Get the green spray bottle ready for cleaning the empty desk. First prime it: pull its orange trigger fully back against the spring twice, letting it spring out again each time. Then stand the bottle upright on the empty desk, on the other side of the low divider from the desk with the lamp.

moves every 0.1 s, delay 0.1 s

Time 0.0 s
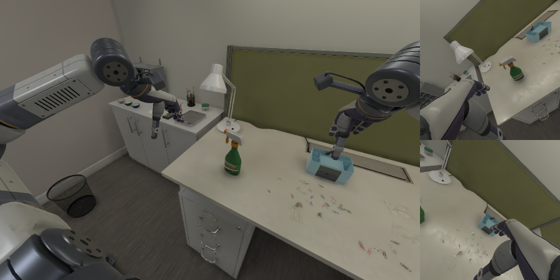C534 R584561339500600500552500585096t515488623i521606624m504606625r487607622l472604602e617544256 L468561362500600500448500415096t515512623i521394624m504394625r487393622l472396602e383542309 E531535

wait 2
Li501500500r500511501l500502501
Li502500500m501500500r500542494l502524507
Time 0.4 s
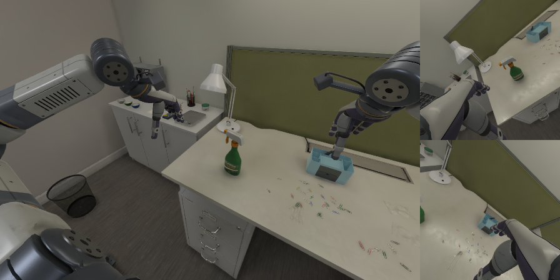C534 R584561339500600500552500585096t515488623i521606624m504606625r487607622l472604602e617544256 L468561362500600500448500415096t515512623i521394624m504394625r487396622l472396603e383542309 E531535

Li502500500m502500500r502563467l506554496
Lr503549448l507560467
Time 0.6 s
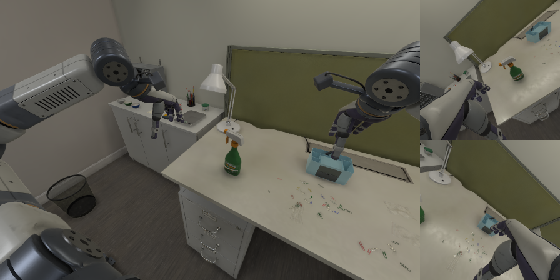C534 R584561339500600500552500585096t515488623i521606624m504606625r487607622l472604602e617544256 L468561362500600500448500415096t515512623i523395624m505394625r488440612l475426609e383542309 E531535

Ll505536455
Ll501509467
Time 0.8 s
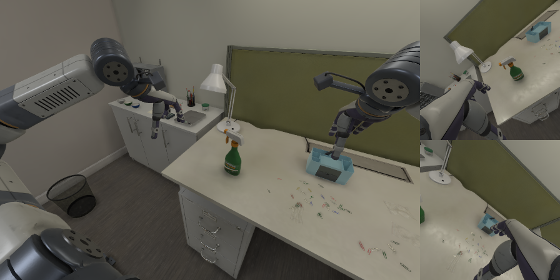C534 R584561339500600500552500585096t515488623i521606624m504606625r487607622l472604602e617544256 L468561362500600500448500415096t515512623i523395624m506394625r490460579l478460584e383542309 E531535

Ll500499485
Lt500499500i500501500m500501500r500499495
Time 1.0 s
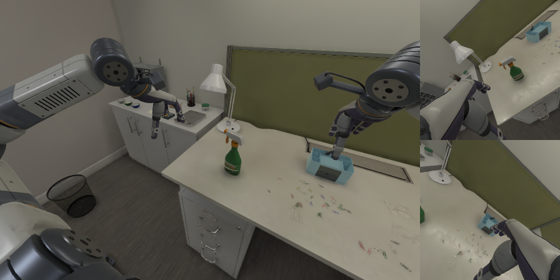C534 R584561339500600500552500585096t515488623i521606624m504606625r487607622l472604602e617544256 L468561362500600500448500415096t515512623i523394624m506394625r490461571l479462564e383542309 E531535

R501500498 L502502501500498498500t500488501i500508501m500512500l500499497
R503500494 L505505503501496495500t500491501
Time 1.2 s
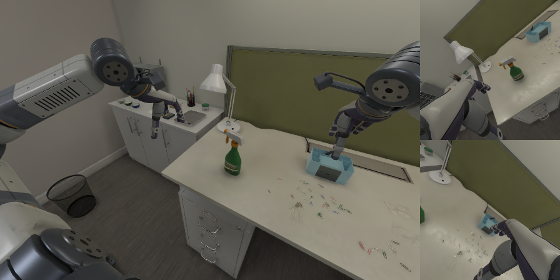C534 R584561339500600500552500585096t515488623i521606624m504606625r487607622l472604602e618544256 L468561362501600500448501414095t515508624i523398625m506398625r490460567l479461560e383543310 E531535

R508500487 L509509505502493492500t500493501i501507501m500505500
R513500480 L513513507503490488500t500496500i501505500m500503500
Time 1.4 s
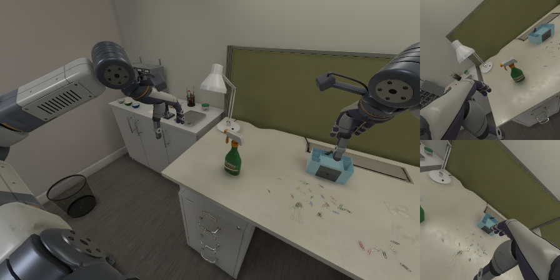C534 R585561337500600500552500585096t515488623i521606624m504606625r487607622l472604602e619544254 L470563363506600501452504412084t515502624i523403625m506404625r490460566l478461559e384547311 E531535

R519500470 L516515508504488486500t500490501i500504501m500504500r500500499l501500499
R524500462 L517516508504488485500t500498500i500502500m500502500r499500500l501500500
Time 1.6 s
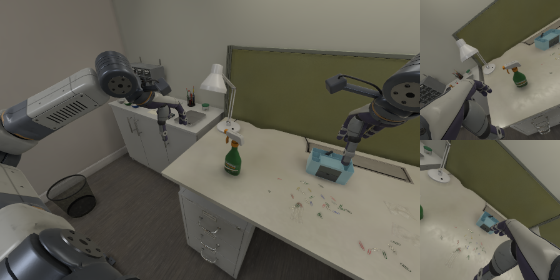C534 R588561333500600500552500585096t515488623i521606624m504606625r487607622l472604602e621545252 L472565364513599504458509410079t515500624i524406626m506405625r490460566l478461559e384551312 E531535

R527500457 L516516508504488485500t500490500i499505500m500505500r500500499l500500499
R528500455 L516516508504488485500t500503499i500500499m500499500r500500501l500500501
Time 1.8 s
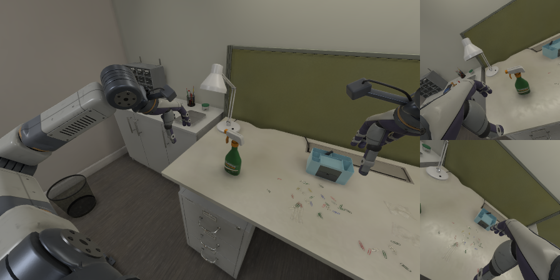C534 R594561322500600501552499585096t515488623i521606624m504606625r487607622l472604602e627546240 L477569366526596509470517406072t515495625i524408626m506408625r490460566l479461559e386565315 E531535

R528500455 L516517508504488485500
R527500456 L516516508504488485500t500506500
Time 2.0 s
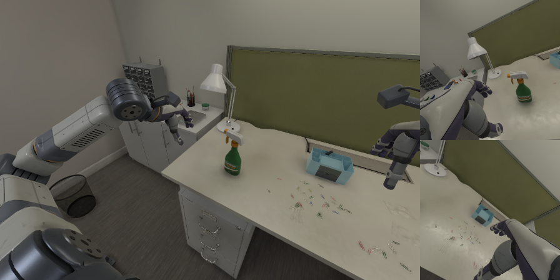C534 R600561313500600500552500585096t515488623i521606624m504606625r487607622l472604602e631548230 L481572368535593514480522405074t515497624i524407625m506407625r490460566l479461560e388572315 E531535

R527500456 L516517508504488485500
R528500455 L516517509504487485500
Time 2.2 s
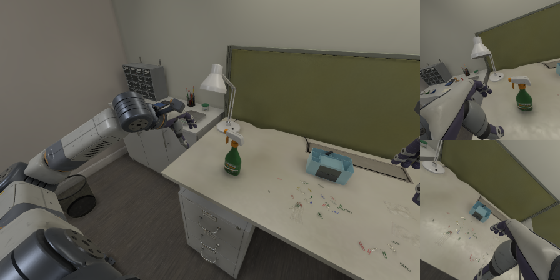C534 R605561304500600501552499585096t515488623i521606624m504606625r487607622l472604602e634549220 L484575370543588520491526404078t515499624i524407625m506406625r490460567l479461560e390579315 E531535

R528500455 L516517508503487486500
R528500456 L517516508504488486500
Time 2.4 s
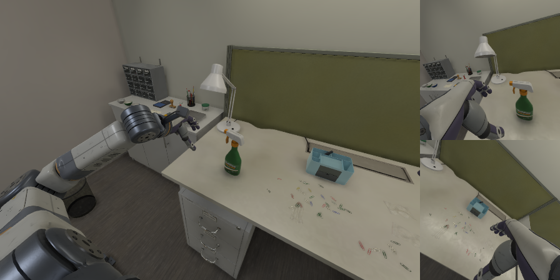C534 R611561295500600500552500585096t515488623i521606624m504606625r487607622l472604602e635551209 L488579372550582526503529404078t515499625i524407625m506406625r490460567l479461560e393585315 E531535

R528500456 L517517508504488485500
R527500456 L517517508504488485500
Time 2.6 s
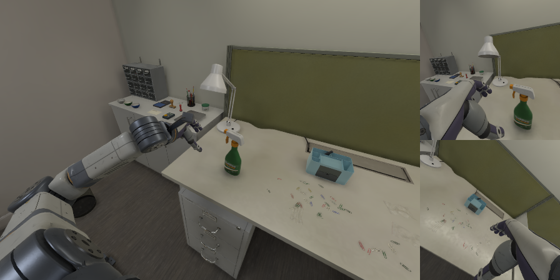C534 R617561286500600500552500585096t515488623i521606624m504606625r487607622l472604602e635552198 L491582374556576533514531406078t515499625i524407625m506406625r490460567l479461560e397593314 E531535

R524500460 L517517508504488485500
R521500467 L517517508504487485500
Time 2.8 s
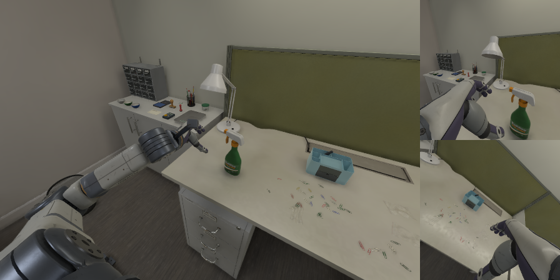C534 R622561277500600500552500585096t515488623i521606624m504606625r487607622l472604602e633552187 L495585376561569540525531408078t515499625i524407625m506406625r490460567l479461560e403602313 E531535

R515501477 L517517508503487485500
R509500486 L517517508503488486500e533537488
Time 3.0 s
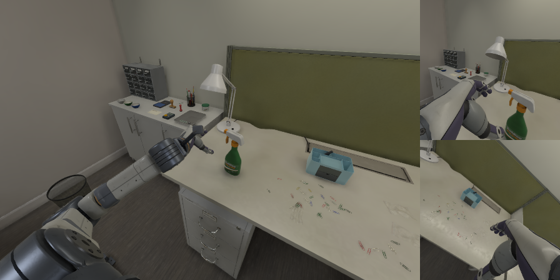C534 R625561272500600500552500585096t515488623i521606624m504606625r487607622l472604602e631553180 L499588378564561547536529412078t515499625i524407625m506406625r490460567l479461560e409611311 E531535

R505500493 L518518508504488486500e534535485
R502500497 L517518508504487485500e536533483
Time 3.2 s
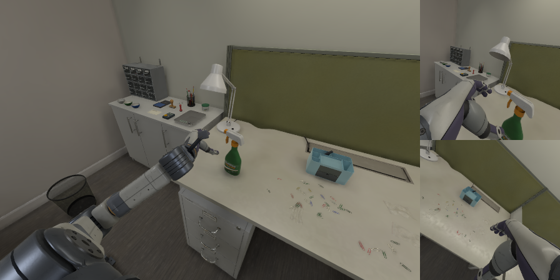C534 R626561270500600500552500585096t515488623i521606624m504606625r487607622l472604602e631553178 L502591380566553553546527416078t515499625i524407625m506406625r490460567l479461560e416618308 E531535

L518517508504487485500e539532481
R500500500 L518517508504488485500
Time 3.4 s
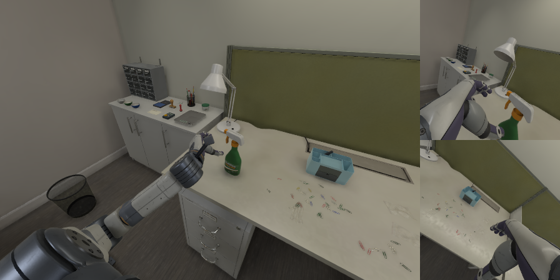C534 R626561270500600500552500585096t515488623i521606624m504606625r487607622l472604602e631553178 L506594381566544561557524421078t515499625i524407625m506406625r490460567l479461560e424624304 E531535

L518517508504488486500
L518517508504488486500
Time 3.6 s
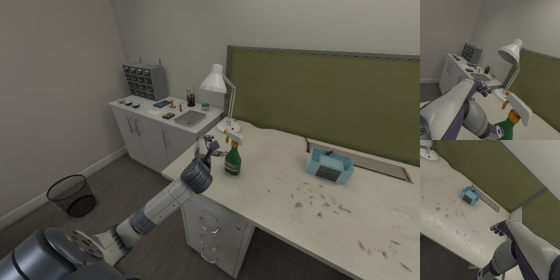C534 R626561270500600500552500585096t515488623i521606624m504606625r487607622l472604602e631553178 L509597383565538565563521425078t515499625i524407625m506406625r490460567l479461560e428627302 E531535

L515513506503490488500
L510509504502493492500
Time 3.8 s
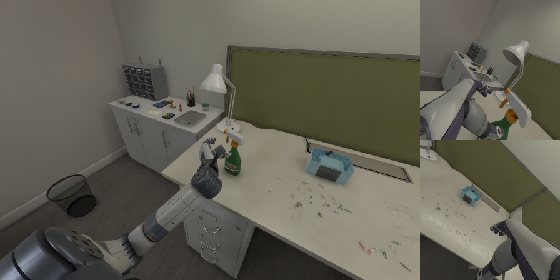C534 R626561270500600500552500585096t515488623i521606624m504606625r487607622l472604602e631553178 L513600385562529573572515432078t515499625i524407625m506406625r490460567l479461560e440633297 E531535

L505505503501496495500
L502502502
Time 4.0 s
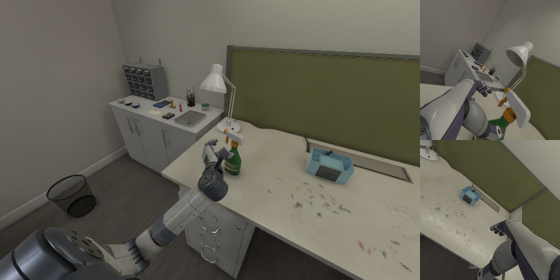C534 R626561270500600500552500585096t515488623i521606624m504606625r487607622l472604602e631553178 L514601386561526575575513435078t515499625i524407625m506406625r490460567l479461560e443634295 E531535

L501500501
hold
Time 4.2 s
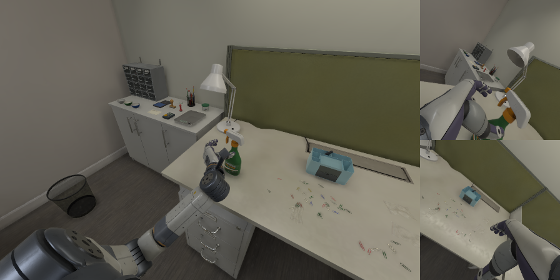C534 R626561270500600500552500585096t515488623i521606624m504606625r487607622l472604602e631553178 L515601386561525575575512435078t515499625i524407625m506406625r490460567l479461560e443634295 E531535

hold
L501500501
L506500507
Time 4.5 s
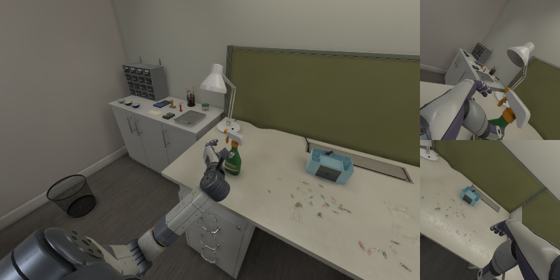C534 R626561270500600500552500585096t515488623i521606624m504606625r487607622l472604602e631553178 L515601386561526575575512435078t515499625i524407625m506406625r490460567l479461560e443634295 E531535

L512499513501500501500e511497511
L516499517e515495515
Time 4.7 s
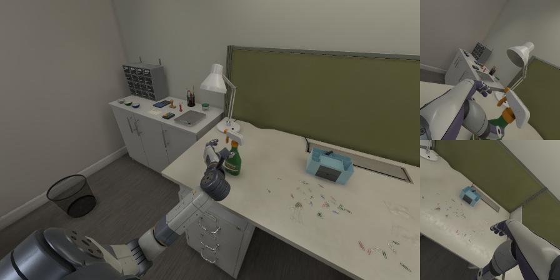C534 R626561270500600500552500585096t515488623i521606624m504606625r487607622l472604602e631553178 L516601388561526575575512435078t515499625i524407625m506406625r490460567l479461560e446633297 E531535

L516500518e516495514
L514500517e516495512
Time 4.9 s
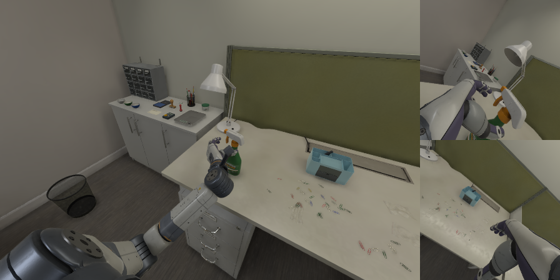C534 R626561270500600500552500585096t515488623i521606624m504606625r487607622l472604602e631553178 L519601390561525575575514435078t515499625i524407625m506406625r490460567l479461560e447633299 E531535

L512500514e513496510
L507500508e508497506
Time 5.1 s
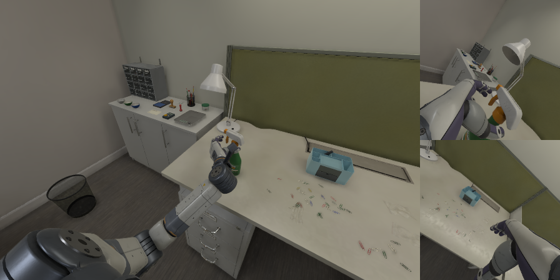C534 R626561270500600500552500585096t515488623i521606624m504606625r487607622l472604602e631553178 L522601395561525575575514435078t515499625i524407625m506406625r490460567l479461560e452632302 E531535

L503500503e504498503
hold
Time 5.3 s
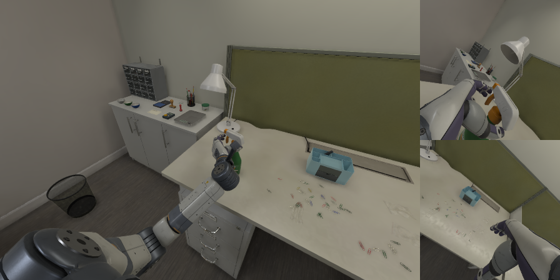C534 R626561270500600500552500585096t515488623i521606624m504606625r487607622l472604602e631553178 L524601396561526575575514435078t515499625i524407625m506406625r490460567l479461560e452631303 E531535

L500500500
hold
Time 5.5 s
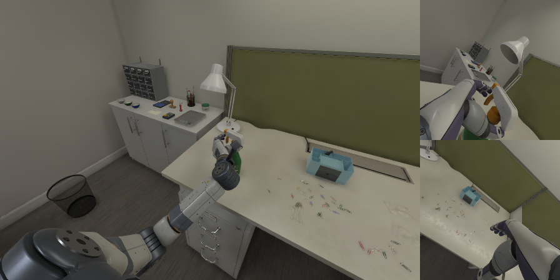C534 R626561270500600500552500585096t515488623i521606624m504606625r487607622l472604602e631553178 L524601396561525575575514435078t515499625i524407625m506406625r490460567l479461560e453631303 E531535

hold
L501501501499499500500t500489500i500513500m500512500
L501501501499499499500
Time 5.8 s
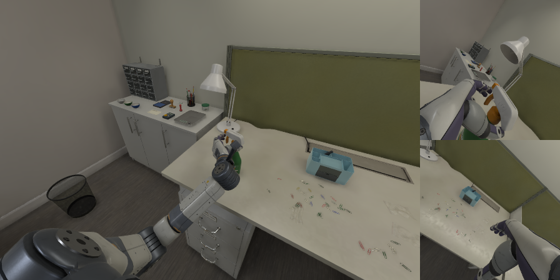C534 R626561270500600500552500585096t515488623i521606624m504606625r487607622l472604602e631553178 L524601396560526575575513435072t515497625i524410625m506409625r490460567l479461560e453631303 E531535

L501501501499500499500t500490500i500513500m500512500
L501502500499500499500t500496500i500499500m500512500
